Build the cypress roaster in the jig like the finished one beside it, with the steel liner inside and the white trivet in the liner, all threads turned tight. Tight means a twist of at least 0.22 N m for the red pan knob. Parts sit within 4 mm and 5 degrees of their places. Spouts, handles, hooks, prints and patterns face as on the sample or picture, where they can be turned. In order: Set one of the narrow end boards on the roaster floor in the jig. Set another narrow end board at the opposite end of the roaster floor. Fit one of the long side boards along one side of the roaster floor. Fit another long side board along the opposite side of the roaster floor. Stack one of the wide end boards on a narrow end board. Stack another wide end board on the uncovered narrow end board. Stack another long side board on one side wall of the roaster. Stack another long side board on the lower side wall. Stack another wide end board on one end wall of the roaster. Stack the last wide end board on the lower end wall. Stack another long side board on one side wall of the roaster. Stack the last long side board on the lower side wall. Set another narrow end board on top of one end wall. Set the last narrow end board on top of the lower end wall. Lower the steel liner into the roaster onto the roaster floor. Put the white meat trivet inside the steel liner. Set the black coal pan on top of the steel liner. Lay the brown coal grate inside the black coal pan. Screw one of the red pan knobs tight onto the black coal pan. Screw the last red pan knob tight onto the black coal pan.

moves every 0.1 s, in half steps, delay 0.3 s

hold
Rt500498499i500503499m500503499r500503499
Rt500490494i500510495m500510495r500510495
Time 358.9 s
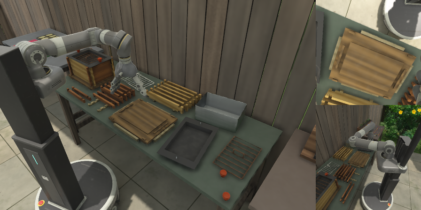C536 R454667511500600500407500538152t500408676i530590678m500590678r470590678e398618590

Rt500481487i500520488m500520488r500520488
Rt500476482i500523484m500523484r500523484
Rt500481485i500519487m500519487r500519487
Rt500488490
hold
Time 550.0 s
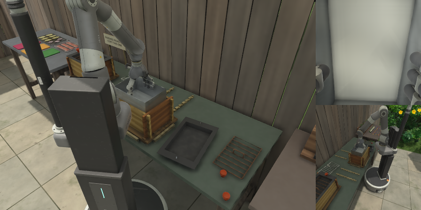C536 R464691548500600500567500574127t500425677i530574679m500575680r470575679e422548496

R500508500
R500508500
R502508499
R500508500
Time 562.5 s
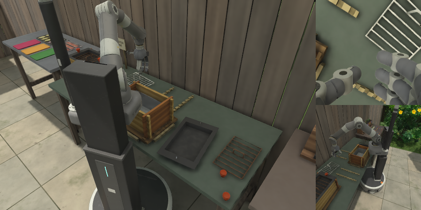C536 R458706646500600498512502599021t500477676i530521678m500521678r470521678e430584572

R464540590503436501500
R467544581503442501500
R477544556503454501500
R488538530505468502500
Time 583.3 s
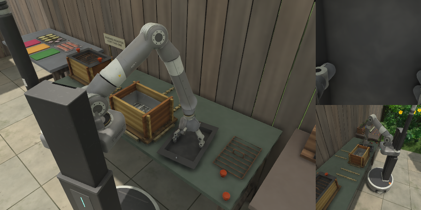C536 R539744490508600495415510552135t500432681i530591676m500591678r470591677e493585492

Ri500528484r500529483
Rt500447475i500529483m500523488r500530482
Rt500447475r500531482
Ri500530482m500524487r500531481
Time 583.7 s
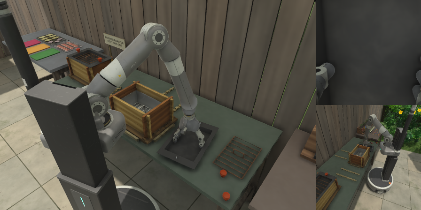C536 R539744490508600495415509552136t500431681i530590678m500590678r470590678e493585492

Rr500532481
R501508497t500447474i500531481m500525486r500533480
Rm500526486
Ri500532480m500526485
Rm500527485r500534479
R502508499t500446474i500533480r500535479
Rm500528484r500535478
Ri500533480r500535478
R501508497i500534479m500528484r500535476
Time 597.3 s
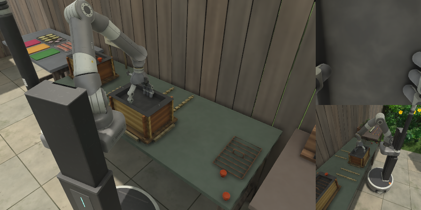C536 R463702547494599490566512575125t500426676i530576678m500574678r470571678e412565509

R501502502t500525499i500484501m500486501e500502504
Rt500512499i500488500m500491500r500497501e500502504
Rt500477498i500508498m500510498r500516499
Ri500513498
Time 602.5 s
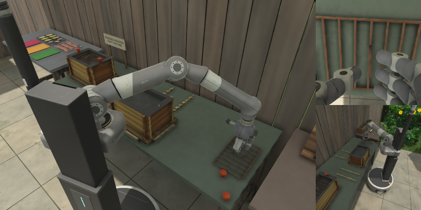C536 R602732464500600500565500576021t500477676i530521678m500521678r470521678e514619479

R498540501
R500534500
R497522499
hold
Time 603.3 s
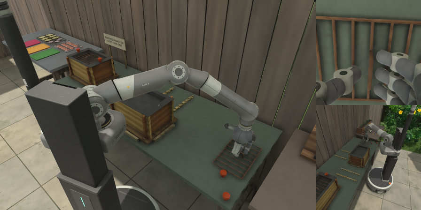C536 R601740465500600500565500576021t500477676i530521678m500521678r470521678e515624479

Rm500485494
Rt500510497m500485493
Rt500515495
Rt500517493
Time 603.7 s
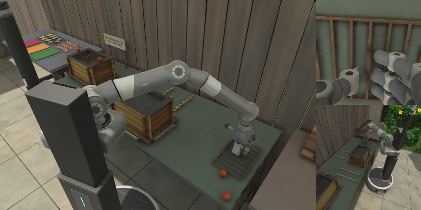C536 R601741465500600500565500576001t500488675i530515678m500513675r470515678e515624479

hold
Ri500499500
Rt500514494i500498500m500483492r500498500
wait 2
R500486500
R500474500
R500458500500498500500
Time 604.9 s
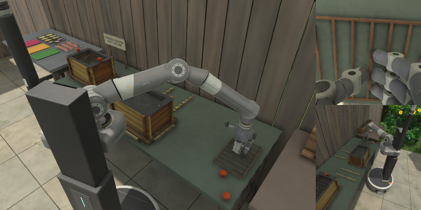C536 R601734465500600500564500577001t500490675i530515679m500514676r470515679e514619479

R495390503500488500500
R487392509500488500500
R476394514500488500500
R462400522501484502500
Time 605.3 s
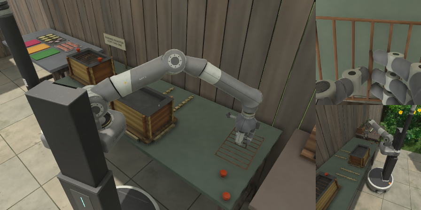C536 R601715465500600500559500581001t500490675i530515679m500514676r470515679e510606480

R450410530501480502500
R437428539498474501500e441426525
R427444546498468501500e436430528
R418460550499466503500
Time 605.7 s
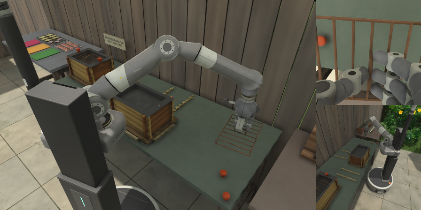C536 R594692469501600500548499588001t500490675i530515679m500514676r470515679e501589482

R412470551499466503500
R410482552500468500500
R407490556500470500500
R407494556499472503500
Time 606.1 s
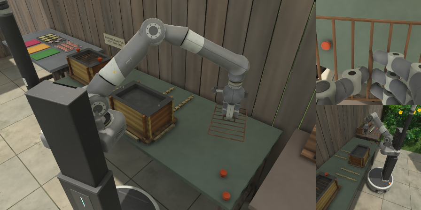C536 R579684478500600500528500596001t500490675i530515679m500514676r470515679e486574487

R411492554499472503500
R411492554501472502500e437464503
R409492555501472502500
R409492555500472500500
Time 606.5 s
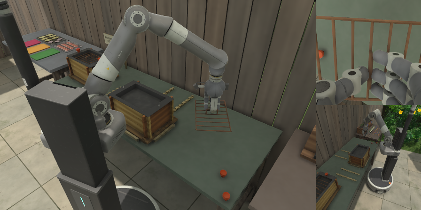C536 R556683492501600500503500600001t500490675i530515679m500514676r470515679e471563487

R411492554500472500500
R411494554499474503500
R409494555499476503500
R409492555500476500500
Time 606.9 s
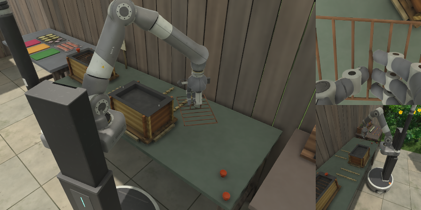C536 R537682504501600500481500598001t500490675i530515679m500514676r470515679e457556486

R408492553500478500500
R410492552501478502500
R411492554501478502500
R411492554501478502500
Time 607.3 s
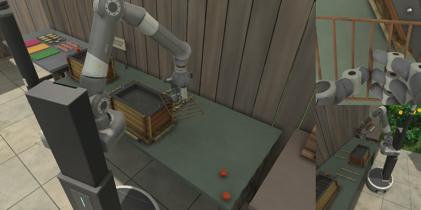C536 R519682514501600500465501594001t500490675i530515679m500514676r470515679e446551482

R408494553501478502500
R411494554500482500500
R411494554500484500500
R411494554501484502500e471498505
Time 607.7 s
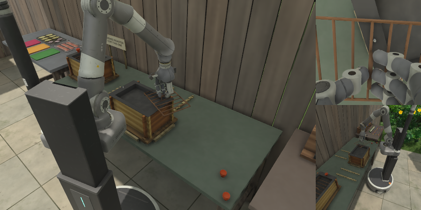C536 R497681528501600500448500586001t500490675i530515679m500514676r470515679e439548479

R410498552501484502500e471500510
R412504551500480500500e478504513
R422508546500476500500e483506515
R445512532501478502500e490506516
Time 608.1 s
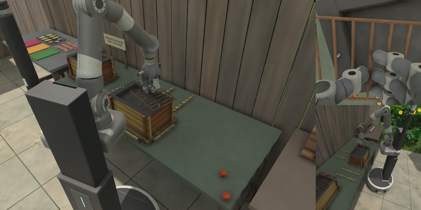C536 R479681538501600500439500580001t500490675i530515679m500514676r470515679e432548480

R469512518501484502500e498506514
R489506505501490502500
R498498501
hold
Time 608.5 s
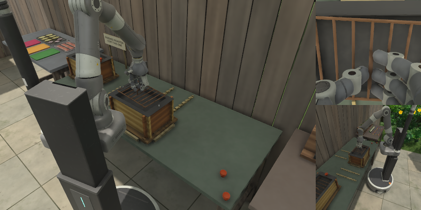C536 R464685547501600499427501569001t500490675i530515679m500514676r470516679e429549484

hold
hold
R501504497
R501514497
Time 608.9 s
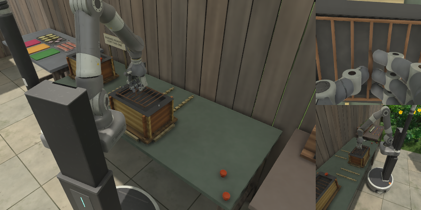C536 R464686548500600500425500567001t500490675i530515679m500514676r470515679e430549484

R502526499
R500530500
R499528498
R499522498
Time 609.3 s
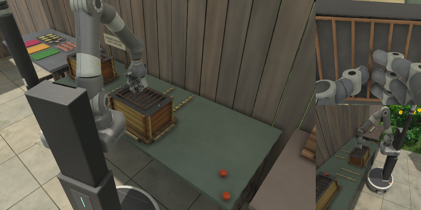C536 R464690548500600500426500567001t500490675i530515679m500514676r470515679e430550487

R501512497
R502506499
R502504499
R500502500
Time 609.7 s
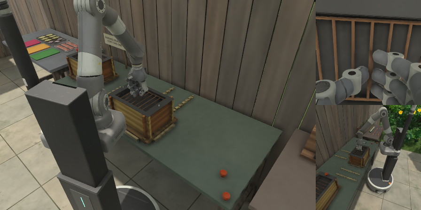C536 R464696547500600500425500567001t500490675i530515679m500514676r470515679e431552491

R500498500
hold
hold
R499500498t500507497i500500499m500491496r500500499
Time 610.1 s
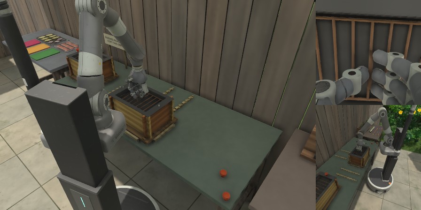C536 R464698547500600500425500567001t500490675i530515679m500514676r470515679e432553492

Rt500501500i500499500m500499500r500499500
Rt500498500i500502500m500501500r500502500
Rt500497500i500503500m500502500r500503500
Rt500496500i500504500m500503500r500504500
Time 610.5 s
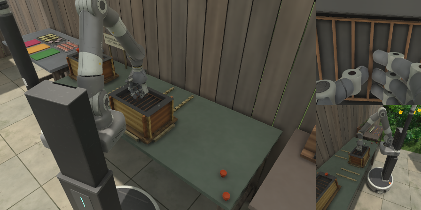C536 R464698547500600500425500567002t500489676i530516679m500515676r470516679e432553492

Rt500489500i500507500m500509501r500507500
Ri500504500r500504500
Rm500505501
R500496500t500495500i500501500m500502501
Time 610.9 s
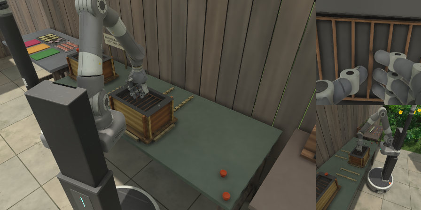C536 R464698547500600500425500567016t500482676i530521679m500521677r470521679e432553492

R500480500t500489500i500509500m500509501r500509500
R500462500500502500500t500488500i500511499m500509500r500511499
R502452499
R504446496500502500500
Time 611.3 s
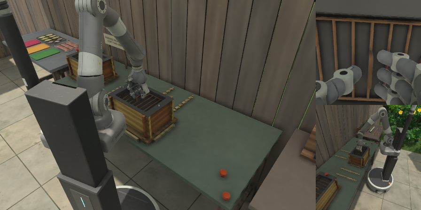C536 R464695547500600500426500567033t500472676i530527679m500529678r470527679e431552491

R520442481500504500500m500501500
R538444461500508500500
R558466442498512501500
R569492432498512501500
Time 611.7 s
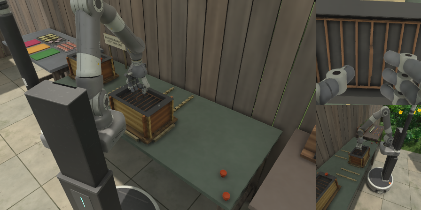C536 R466684546500600500427500568045t500465676i530533678m500533678r470533678e430548481

R572512430498510501500
R571522428500508500500
R571528428500508500500
R570530429499508498500
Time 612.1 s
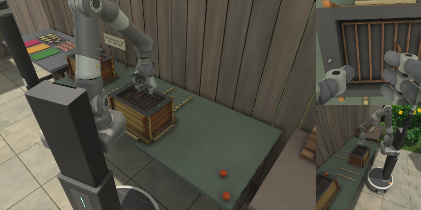C536 R480681532500600500433500574045t500465676i530533678m500533678r470533678e434546474

R570532431499508498500
R568534430499510498500
R570532429499510498500e536516522
R570532431500508500500
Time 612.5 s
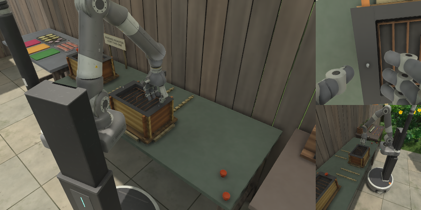C536 R495687516500600500437499578045t500465676i530533678m500533678r470533678e440547475

R570532431500508500500
R570532429499510498500
R570532431499510498500
R569532432499508498500
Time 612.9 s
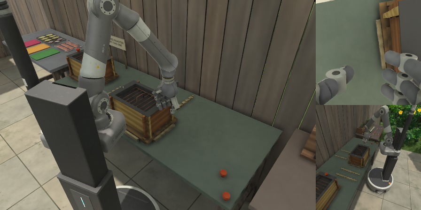C536 R513696498499600500444499583045t500465676i530533678m500533678r470533678e450551480

R570532431499508498500
R570532429499508498500
R570532429500510500500e565534496
R570532429500510500500e565536492
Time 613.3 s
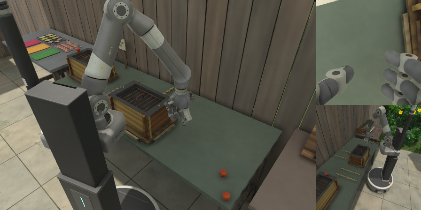C536 R526702485499600500449500586045t500465676i530533678m500533678r470533678e464557481

R570532429501508497500e564538486
R568532430501508497500e563538479
R568532430499508498500
R570532431499508498500
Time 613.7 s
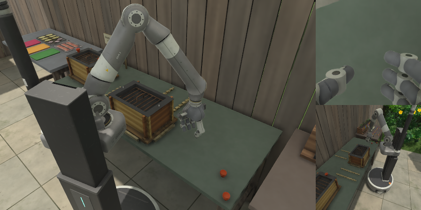C536 R542709469499600500455499589045t500465676i530533678m500533678r470533678e479565479

R569534432499508498500
R569536432499508498500
R567540433501508497500
R565544434501508497500e555560468
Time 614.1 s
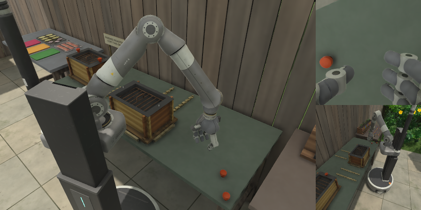C536 R559718452499600500461500592045t500465676i530533678m500533678r470533678e493575473

R561550438499508498500
R553556449499508498500
R535552467501508497500
R518542482
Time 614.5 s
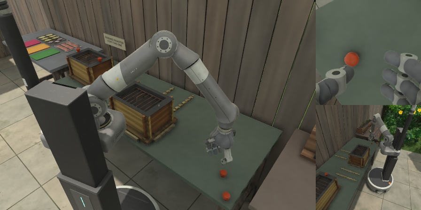C536 R572727439499600500466500594045t500465676i530533678m500533678r470533678e506589465

R506522495499502498500
hold
hold
hold
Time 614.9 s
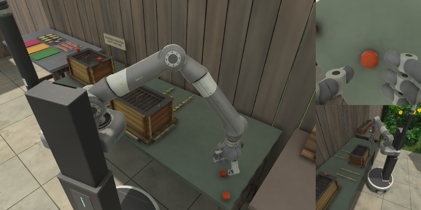C536 R577736434499600500470500595045t500465676i530533678m500533678r470533678e511598461

R498512501
R496524502
R497528499
R499526498
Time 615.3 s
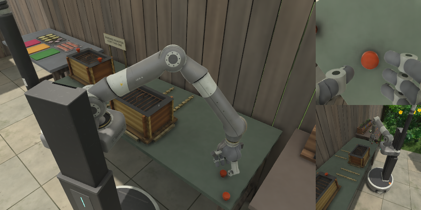C536 R576738434500600500470500595045t500465676i530533678m500533678r470533678e512598462

R498526501
R501522502
R500514500
hold
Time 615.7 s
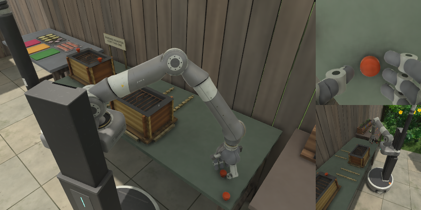C536 R576743434500600500470500595045t500465676i530533678m500533678r470533678e513602461

hold
hold
Rt500505500i500496500m500496500r500496500
Rt500512500i500489500m500488500r500488500
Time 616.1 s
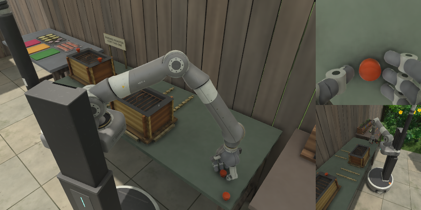C536 R576745434500600500470500595045t500465676i530533678m500533678r470533678e514603461

Rt500512500i500489500
Rt500502500i500499500m500499500r500499500
Rt500507497i500498499m500497499r500498499
Rt500516494i500494498m500492497r500494498
Rt500524490i500488496m500486495r500488496
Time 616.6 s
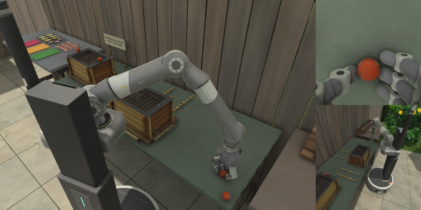C536 R576745434500600500470500595029t500473676i530524678m500526678r470524678e514603461

Rm500485495
Rt500519492i500491498m500478494r500492498
Rm500477493r500496499
Rt500512496i500493498m500479494r500500501
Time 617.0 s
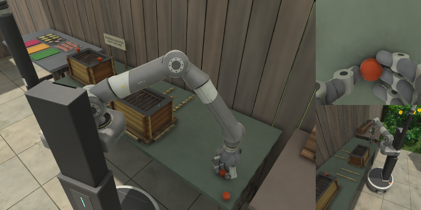C536 R576745434500600500470500595025t500480674i530519676m500528678r470516675e514603461

Rt500510496i500495498m500481494r500503501
Rt500510497m500482495
R500496500t500509497i500497499m500483495r500503501
R500480500
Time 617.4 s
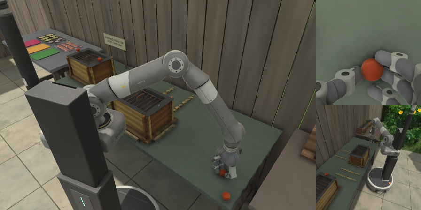C536 R576745434500600500470500595025t500480674i530519676m500528679r470513675e514603461

R500460500t500509497m500484496r500502501
R498440501500498500500i500498500e480462510
R497424504500496500500t500509497m500485495e475452513
R493410508501494502500i500498499e466442513
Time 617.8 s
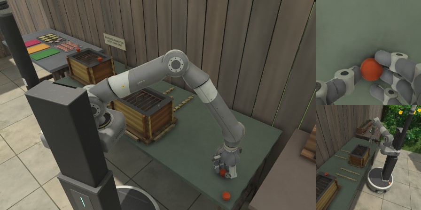C536 R576740434500600500470500595025t500479675i530518676m500527679r470515676e512600461

R488400513501492502500t500511496i500497499m500484495
R479400522500492500500t500512496r500499500
R469406531498492501500i500496499m500483495
R456418547499488503500t500514495i500495498m500482494r500497499
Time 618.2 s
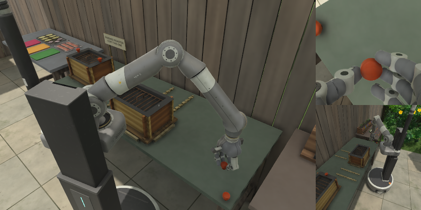C536 R575721436500600500466500594025t500479675i530518676m500527679r470516676e505587463

R447430556501484502500t500513495
R438446563501482502500
R432458570499482503500e434450529
R430472574499482503500t500512496i500497499r500501500e437458530
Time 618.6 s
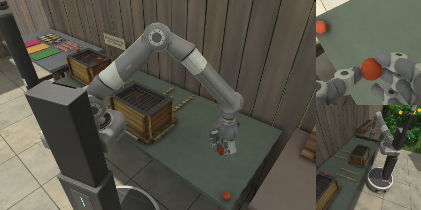C536 R568704443501600500459500591025t500479675i530518676m500527679r470514675e491572467

R427482577501484502500
R426488575501484502500t500509497i500498500m500484495r500502501
R426490575498484501500t500511497i500497500m500483495r500501501
R427490577498486501500t500507498i500499500m500485496r500502501
